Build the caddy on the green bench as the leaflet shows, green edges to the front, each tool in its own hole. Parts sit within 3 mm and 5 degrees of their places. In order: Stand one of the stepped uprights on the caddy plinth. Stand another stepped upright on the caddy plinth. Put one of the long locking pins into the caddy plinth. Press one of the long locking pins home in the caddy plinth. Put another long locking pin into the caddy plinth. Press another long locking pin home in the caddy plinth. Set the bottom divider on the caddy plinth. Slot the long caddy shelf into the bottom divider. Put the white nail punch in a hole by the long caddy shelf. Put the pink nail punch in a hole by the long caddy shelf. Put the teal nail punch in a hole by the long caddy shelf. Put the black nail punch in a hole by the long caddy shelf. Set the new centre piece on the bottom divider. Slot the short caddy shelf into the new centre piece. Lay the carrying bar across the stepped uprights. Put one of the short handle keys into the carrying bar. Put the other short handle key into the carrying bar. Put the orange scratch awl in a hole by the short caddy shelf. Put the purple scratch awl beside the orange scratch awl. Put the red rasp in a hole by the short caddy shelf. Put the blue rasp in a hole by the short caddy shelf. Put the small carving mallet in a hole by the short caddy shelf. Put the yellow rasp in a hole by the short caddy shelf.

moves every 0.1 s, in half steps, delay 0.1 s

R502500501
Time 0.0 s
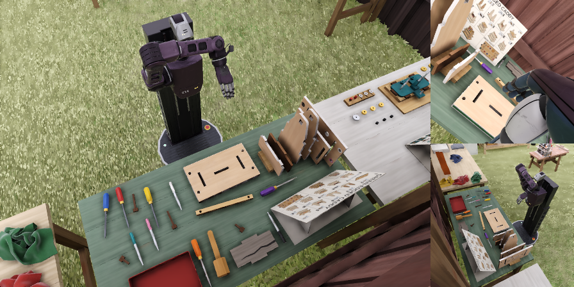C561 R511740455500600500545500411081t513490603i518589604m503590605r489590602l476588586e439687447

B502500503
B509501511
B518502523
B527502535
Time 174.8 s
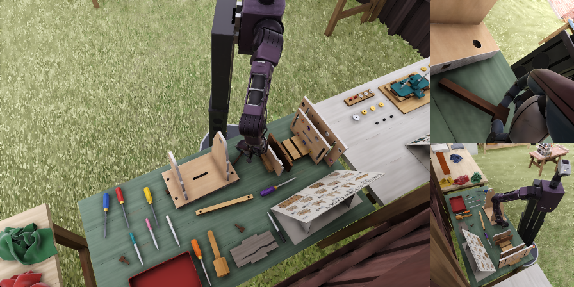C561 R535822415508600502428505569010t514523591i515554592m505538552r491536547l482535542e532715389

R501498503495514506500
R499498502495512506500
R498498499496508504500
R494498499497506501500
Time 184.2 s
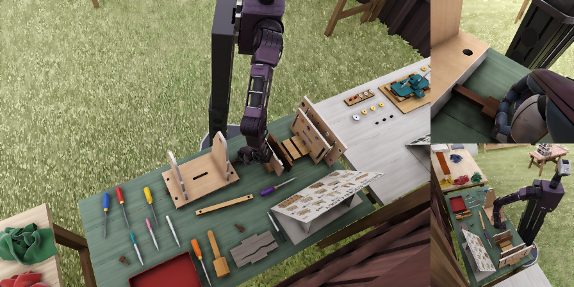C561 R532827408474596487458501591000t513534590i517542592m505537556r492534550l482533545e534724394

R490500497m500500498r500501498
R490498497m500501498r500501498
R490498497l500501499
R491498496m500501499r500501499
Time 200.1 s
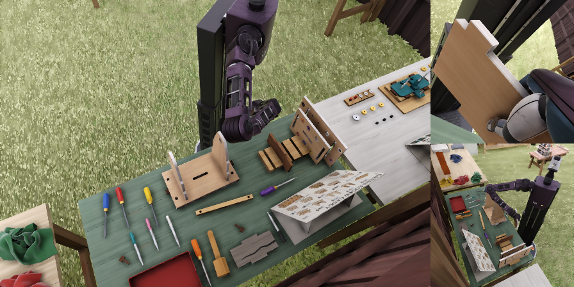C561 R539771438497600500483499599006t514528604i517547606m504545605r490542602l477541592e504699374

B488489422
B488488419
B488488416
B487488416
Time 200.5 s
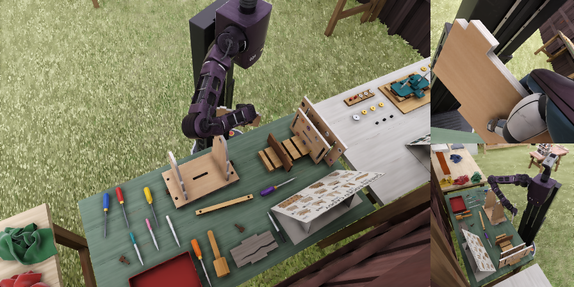C561 R518771435498600501508499600006t514528604i517547606m504545605r490542602l477541592e469699381

B487488415
B487488416
B487487415
B487487417
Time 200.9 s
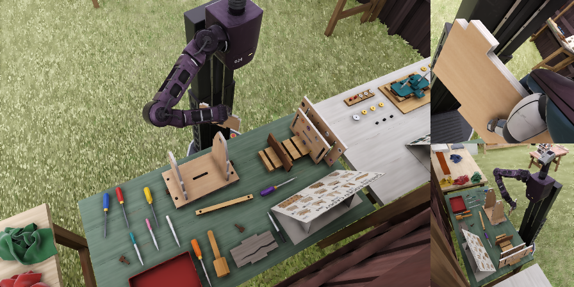C561 R498771436498600502530499595006t514528604i517547606m504545605r490542602l477541592e435699397

B488488419
B488489421
B489489424
B489490426
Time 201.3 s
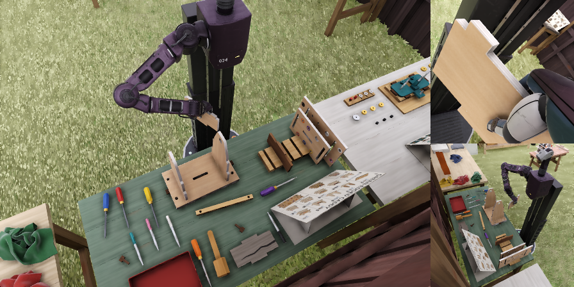C561 R478771442498600502552499585006t514528604i517547606m504545605r490542602l477541592e408699420

B489490430
B490490434
B491491440
B492492443
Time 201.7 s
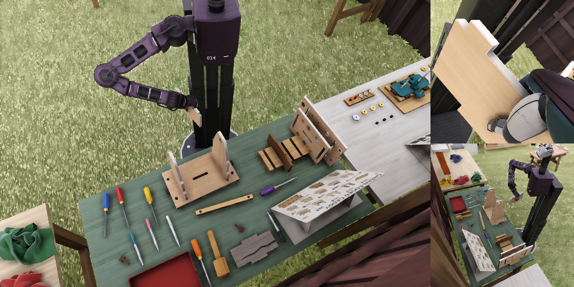C561 R463770452499600502568499573006t514528604i517547606m504545605r490542602l477541592e390699443

B493493449
B494493455
B494494461
B495495467
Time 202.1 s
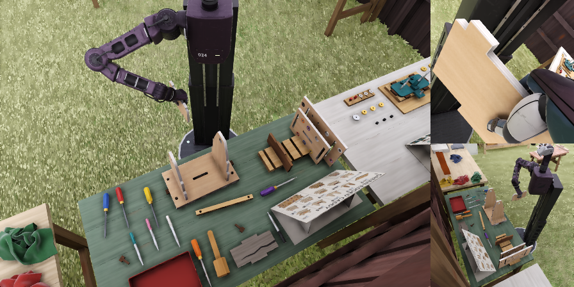C561 R453770460499600502579499562006t514528604i517547606m504545605r490542602l477541592e380699461

B496496474
B497497480
B498498487
B499499494
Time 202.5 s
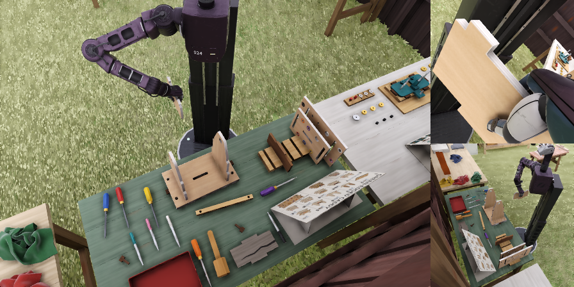C561 R449770465499600502583499556006t514528604i517547606m504545605r490542602l477541592e377699470

hold
hold
R510504476500508500500
R519510449500516500500
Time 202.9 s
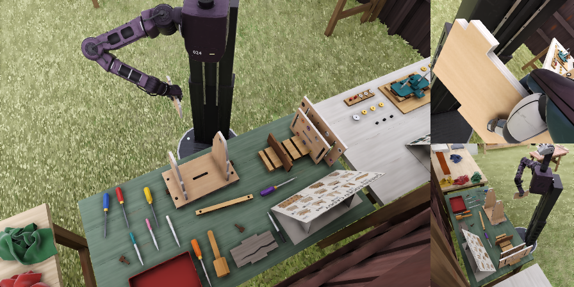C561 R449771465499600503583499555006t514528604i517547606m504545605r490542602l477541592e377699470

R528516422500526500500
R533518407500532500500
R533518403500536500500
R532518404500538500500
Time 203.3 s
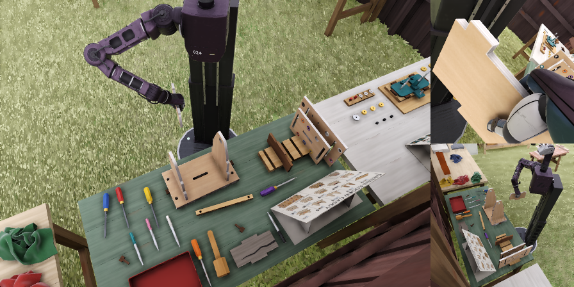C561 R454774449500600503592499539006t514528604i517547606m504545605r490542602l477541592e381703461

R530516408500540500500
R529516411500538500500e525514463
R527516415500538500500e525512463
R526514417500538500500
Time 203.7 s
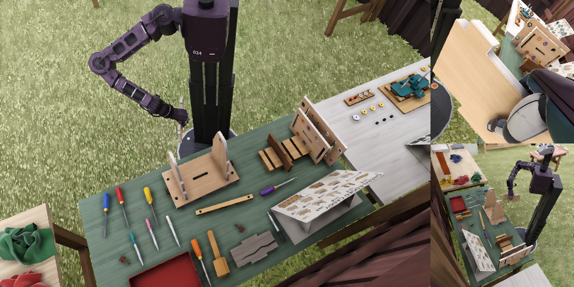C561 R459778431501600504599499514006t514528604i517547606m504545605r490542602l477541592e386706453

R530514419498538499500
R536514420498534499500
R548522421497526501500
R557534426499518502500
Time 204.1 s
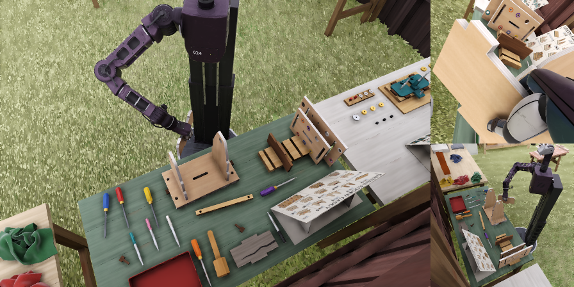C561 R465781414502600504599498489006t514528604i517547606m504545605r490542602l477541592e394710445

R553556435
R540574446
R526574462
R516560472
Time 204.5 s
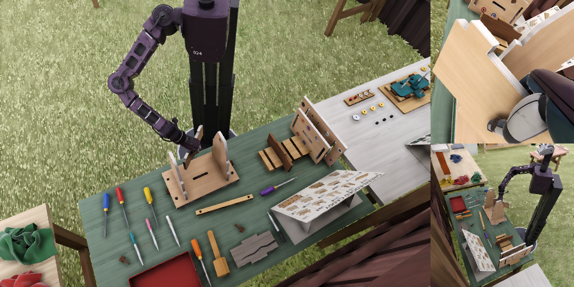C561 R475793402502600505599499484006t514528604i517547606m504545605r490542602l477541592e407720438

R509534487
R504514496
hold
hold
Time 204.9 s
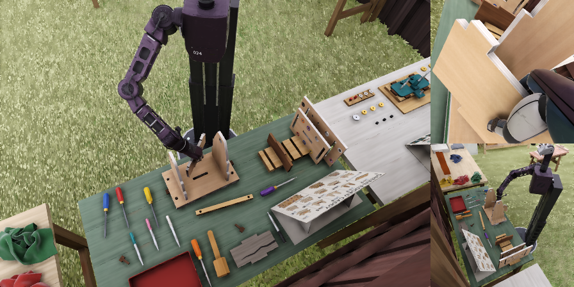C561 R476799399502600504599499484006t514528604i517547606m504545605r490542602l477541592e411723438

hold
hold
R503498504
hold
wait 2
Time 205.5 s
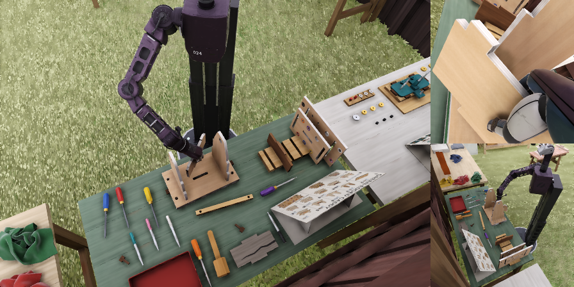C561 R476799399502600504599499484006t514528604i517547606m504545605r490542602l477541592e411723438

R509502491498510499500e505498494
R516506477498520499500e513500491
R521510468496526498500e521504490
R521512466496528498500e522506491
